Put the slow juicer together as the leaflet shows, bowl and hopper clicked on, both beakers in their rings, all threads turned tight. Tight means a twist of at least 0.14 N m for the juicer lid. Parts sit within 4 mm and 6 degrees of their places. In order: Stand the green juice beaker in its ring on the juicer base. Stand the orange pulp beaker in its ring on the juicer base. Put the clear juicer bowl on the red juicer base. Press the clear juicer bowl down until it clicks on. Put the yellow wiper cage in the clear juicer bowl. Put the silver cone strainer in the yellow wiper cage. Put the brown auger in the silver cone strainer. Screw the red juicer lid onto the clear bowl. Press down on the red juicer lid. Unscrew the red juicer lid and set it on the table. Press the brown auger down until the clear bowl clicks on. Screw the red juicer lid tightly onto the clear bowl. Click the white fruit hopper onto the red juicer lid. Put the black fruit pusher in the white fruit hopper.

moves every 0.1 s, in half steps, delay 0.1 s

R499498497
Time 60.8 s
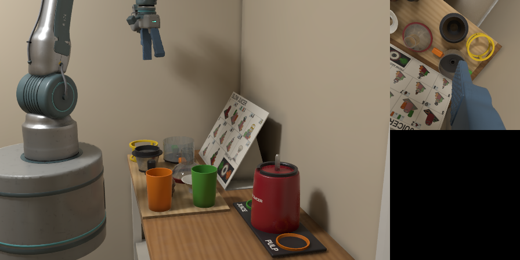C514 R457543681500600501449499586090e410458600

E490494
E469480
E445464
R499496495 E435458
E447466
hold
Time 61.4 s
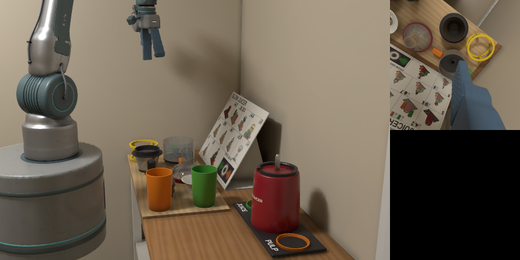C514 R457543681500600500449499586090e410458600

hold
hold
hold
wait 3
E512500
E538500
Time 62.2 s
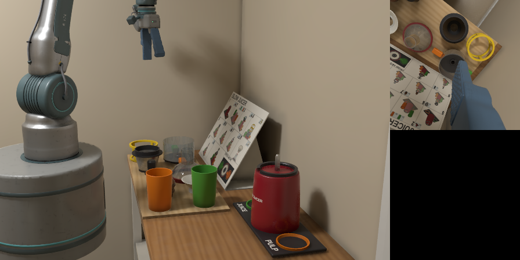C514 R457543681500600500449499586090e410458600

E566500
E584500
E579500
E554500
hold
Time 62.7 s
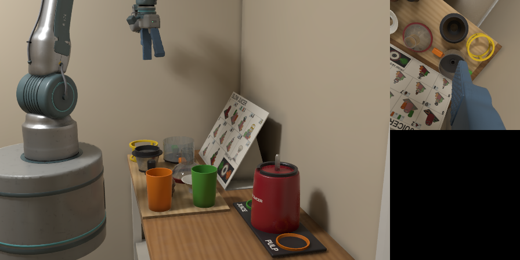C514 R457543681500600500449499586090e410458600

hold
hold
hold
hold
hold
R508498474500494500460
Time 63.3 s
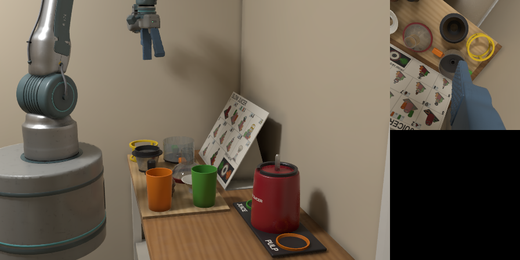C514 R457543681500600500449499586090e410458600

R519504451500488500460
R528522426500482500460
R534542413500474500500
R537556407498470499460
R538560408497466498472
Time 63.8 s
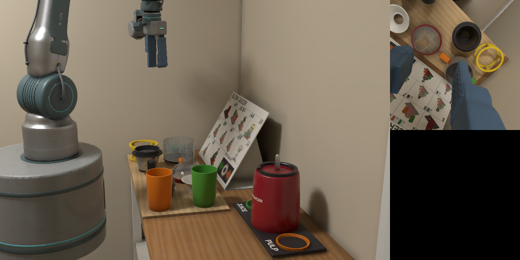C514 R463550665499600501436499577045e409457594

R536564410497464497500
R536564409499462499500
R535564410499462499500
R534564413498460497500
R534566417498460497500
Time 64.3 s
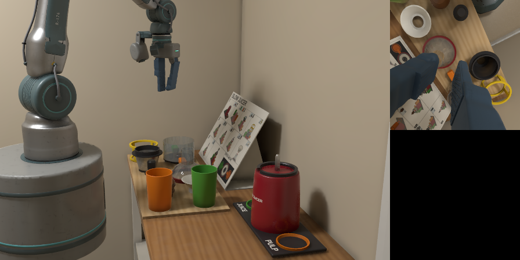C514 R474567642500600500414500552022e410456588

R534568417498460497500
R534568418499460498500
R533570417499460498500
R534572419499460496500
R533572419497462497500
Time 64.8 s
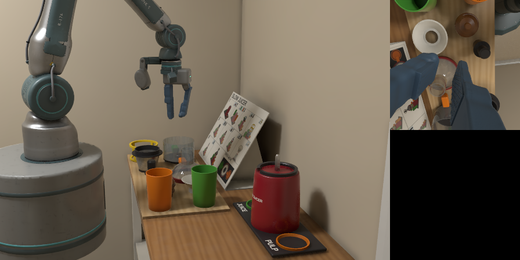C514 R483586621502600501402502518022e418457588

R533574420497464496500
R532576421500466498500
R531576426500470498500
R529572435498474498500
R519560454498482498500
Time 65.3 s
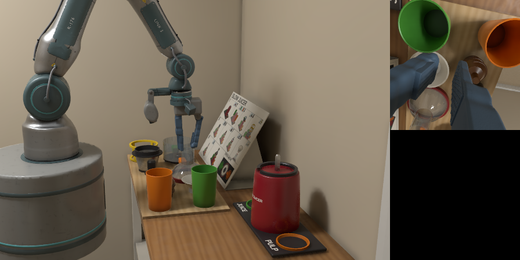C514 R492606601503600502401503487022e435463587

R510544471498488498500
R504522489
R500506498
hold
hold
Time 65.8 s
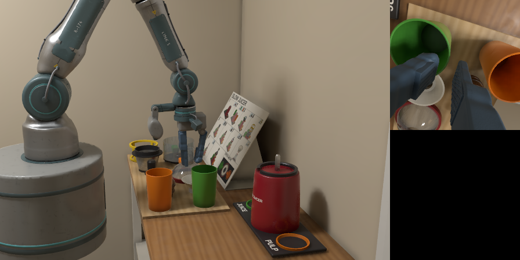C514 R494614595504600501402504480022e445467585

R498498500
hold
R496496499
hold
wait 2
R503500495
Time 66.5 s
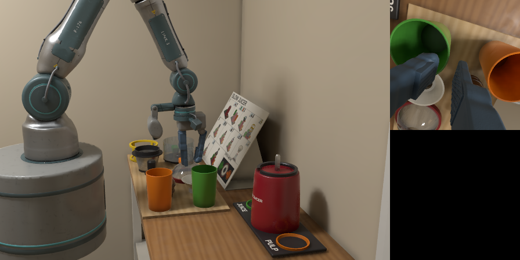C514 R494614595504600501402504480022e445467586

R509504487
R506510489
R503516496
R500530502
R500542502
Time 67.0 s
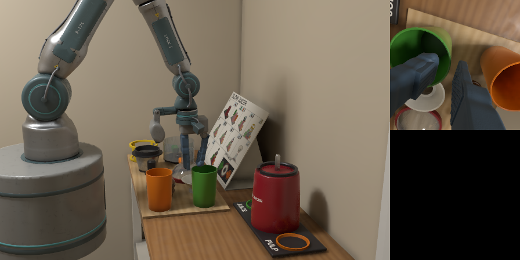C514 R496617593504600501402504480022e448469585

R502540500
R506526501
R504510501
R500502502
hold
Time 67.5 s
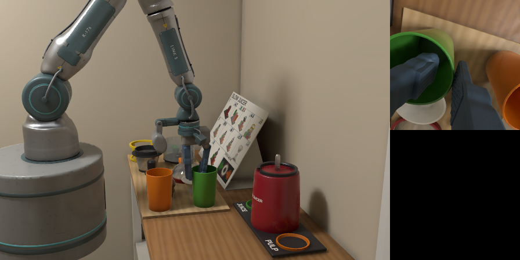C514 R497625594504600501402504480022e455474586

hold
hold
hold
R496498499500500500478
hold
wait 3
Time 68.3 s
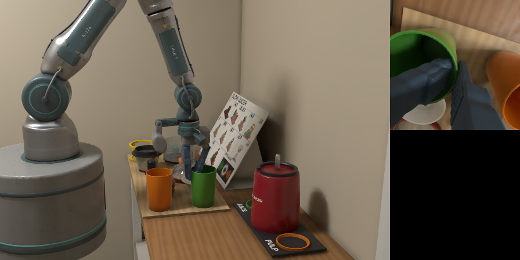C514 R497625594504600501402504480004e455474586

hold
R498490502
R498480502
R508466500
R526452495
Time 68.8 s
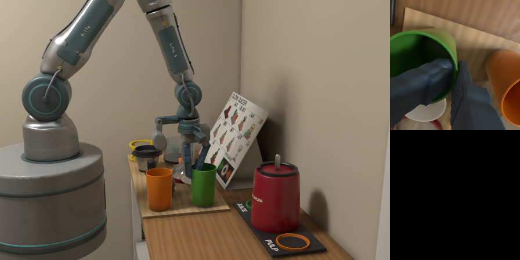C514 R497623594504600501402504480004e454473586

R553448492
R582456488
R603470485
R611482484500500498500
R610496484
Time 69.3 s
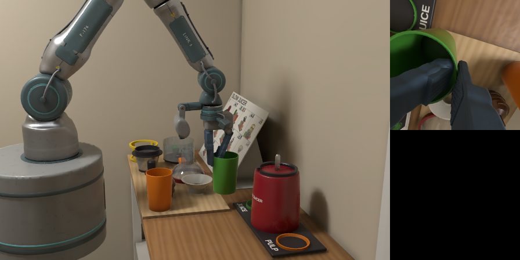C514 R517613591503600501402503480004e454473583

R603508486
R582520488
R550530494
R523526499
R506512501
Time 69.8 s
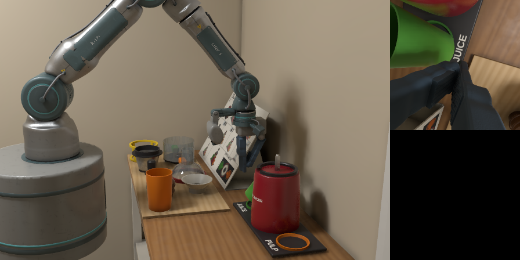C514 R538618588503600501402503480000e468484582

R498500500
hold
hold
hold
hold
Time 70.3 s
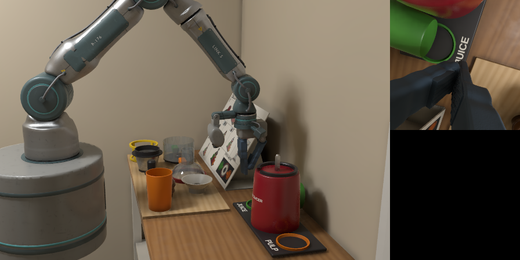C514 R539618588504600501402504480000e469485582

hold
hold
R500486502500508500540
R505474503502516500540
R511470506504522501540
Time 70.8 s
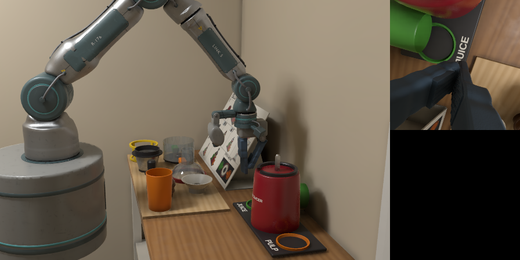C514 R539617588504600501401504483000e469485582

R517474509504526501540
R523476510504530498540
R527480513504534498540
R530482514504538498531
R531486514504538500500
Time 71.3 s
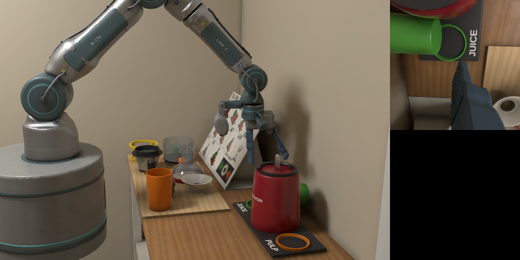C514 R545611591505600504401505510090e469485582

R528490512504538499500
R529494512503538497500
R529494513505538496500
R528496513505538496500
R527498512505538496500
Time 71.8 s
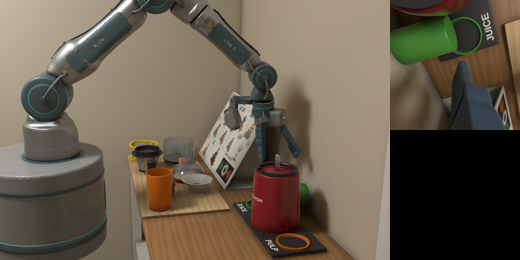C514 R554610594508600506410504544090e472488583

R530500513504538495500
R529502512504538495500
R528504511502538496500
R528506511503538495500
R527510513503538494500
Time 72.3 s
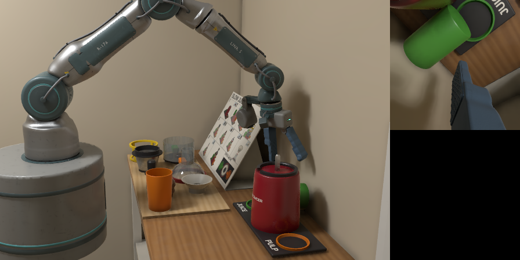C514 R562611597512599505432505573090e475492585

R526514512502538494500
R526516512502538494500
R523520508503536495500
R519522506503534495500
R515526505500532496500
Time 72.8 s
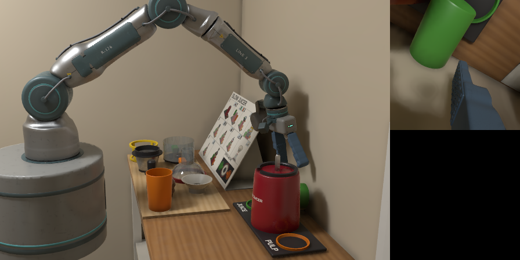C514 R570616600518598503460505592090e479498587

R511530504500530496500
R505528504501524496500
R501520502501516496500
R498510501500508498500
hold
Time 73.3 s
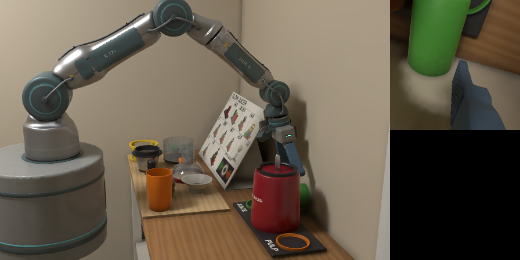C514 R572623600520598499481505598090e482503589

hold
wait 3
R496494501
hold
hold
hold
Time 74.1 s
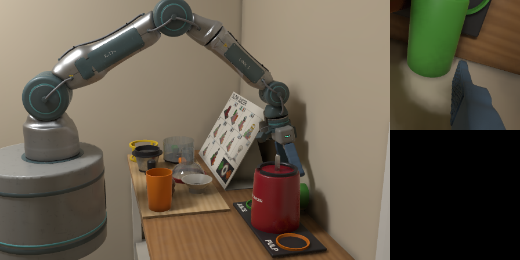C514 R572623600520598499482505598090e482503589

R496510501499500504500
R496522501499500506500
R498536502
R498542500
R496548497
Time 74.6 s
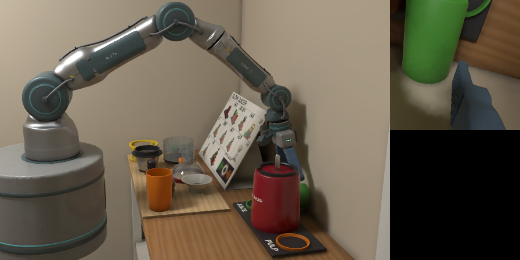C514 R572628601517598498482505598090e484507590

R496546497
R496538497
R498528498
R498514498
hold
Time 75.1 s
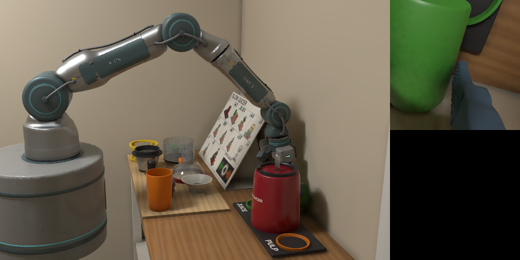C514 R572640600518598498482505598090e488514590

hold
hold
R498496502500500500480
hold
hold
hold
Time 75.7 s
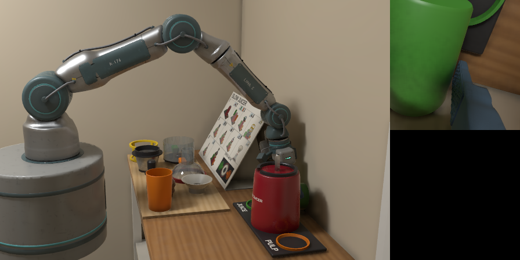C514 R572640600518598498482505598088e488515590

hold
hold
hold
R496498501500500500495
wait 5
R489480506502500500500
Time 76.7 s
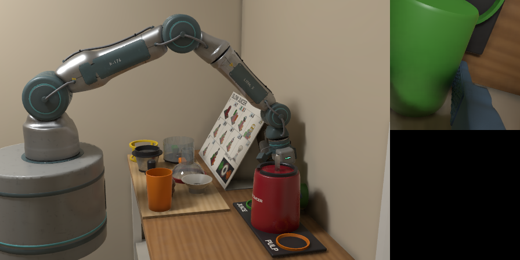C514 R572640600517598498481505598075e488515590

R477462512506500501500
R461446523515500505500
R443444530524500511500
R438450529532500514500
R437460525534498516500
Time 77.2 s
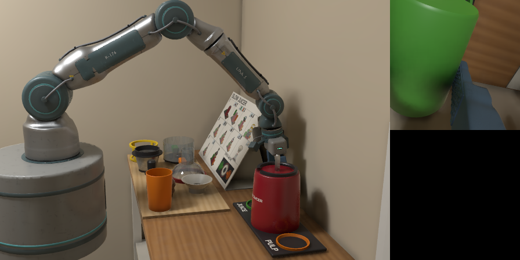C514 R563630605513599511482492598075e483505588

R432468521536498516500
R427470514536496516500
R418472503531492511500
R414476492525484508500
R414482479512478500500
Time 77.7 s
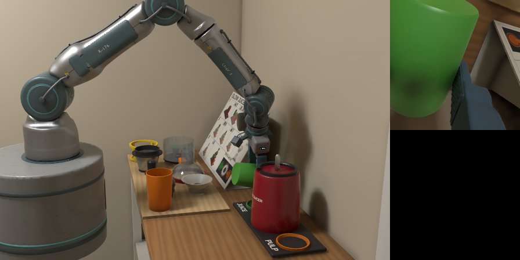C514 R545623608501592539480462590075e478496580

R419486467499474494500
R430490458489472487500
R441494453481474486500
R452498451476474485500
R460500451474474485500
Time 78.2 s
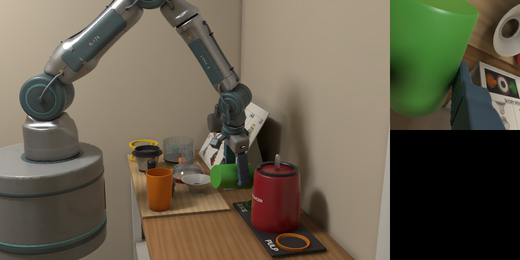C514 R527621598500594534457470585075e469485576

R464500450475474483500
R466500447476474485500
R467502444479474484500
R470502439483470486500
R471504436493468487500
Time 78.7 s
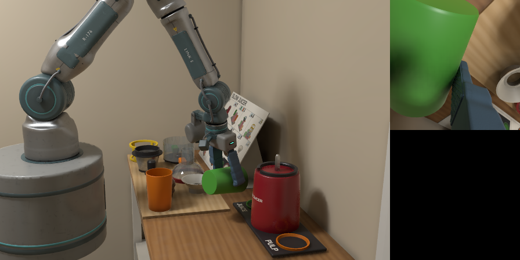C514 R518622584509598515435494575075e461478575

R473506432499466489500
R474510430503466489500
R477512430505466488500
R479516428507466490500
R483522425506466491500
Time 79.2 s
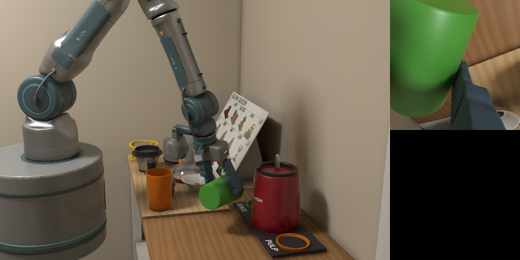C514 R512625565515597520415502552075e459477563

R488530426504466491500
R489536432503470492500
R492538449502478495500
R493534467501484497500
R495520485
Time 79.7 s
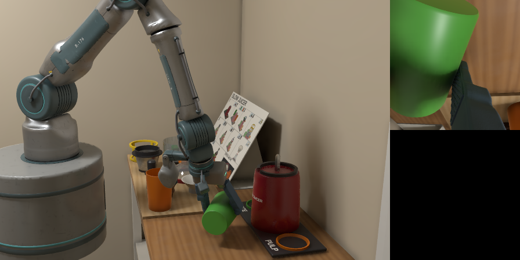C514 R510634548514595529404506529075e463485547

hold
hold
hold
hold
R498502501
R498506501
